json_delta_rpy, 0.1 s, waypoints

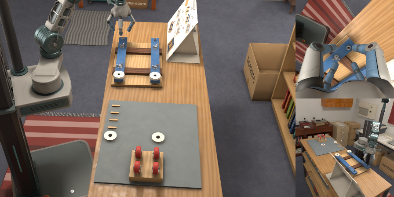R 533 296 135, 0 0 -100, 95 -32 0, 67, tips 0 -43 157, 42 0 158, 0 43 158, -42 0 158. Base. Camera 4 -1543 1308, 27 70 -67, 94 -34 2

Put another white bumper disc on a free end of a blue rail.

{"arm": {"position": {"x": -0.3, "y": 0.2, "z": 0.5}, "rotation": {"roll": -0.2, "pitch": 0.2, "yaw": 0.6}, "grip": 0.41, "index": {"index_x": -0.1, "index_y": 0.0, "index_z": 0.1}, "middle": {"middle_x": 0.0, "middle_y": 0.2, "middle_z": 0.0}, "ring": {"ring_x": -0.9, "ring_y": 0.0, "ring_z": -0.8}}, "base": {"forward": 25.2, "left": -2.0, "turn_left": -9.7}}
